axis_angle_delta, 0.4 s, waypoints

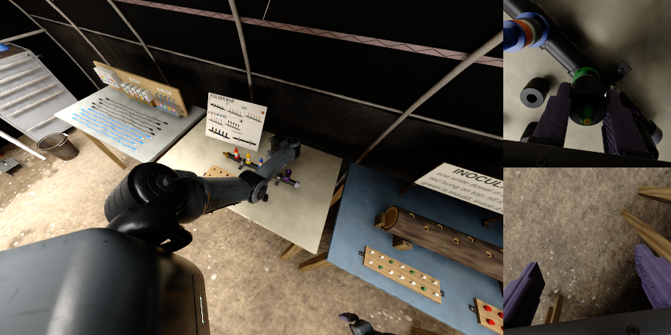R 469 -163 925, 0 0 -100, 0 100 0, 94. L 466 569 933, 0 0 -100, 99 -16 0, 34. Base. Head 73 55. Camera 181 69 1719, 16 55 -82, 96 -29 0

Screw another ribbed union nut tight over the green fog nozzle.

left position: 0.0 0.0 0.0; rotation: 0.00 0.00 -1.00 29.0; gripper: 2.8
base: 0.0 0.0 0.0
